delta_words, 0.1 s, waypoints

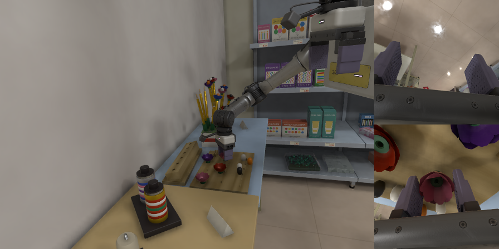R 130 469 975, 0 100 0, -30 0 95, 45. L 298 59 507, 0 100 0, -1 0 100, 94. Base. Camera 525, -3 30 95, 100 9 0

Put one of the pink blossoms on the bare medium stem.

R up 33 away 14 tipaway 0 close 3 L right 0 B500500500
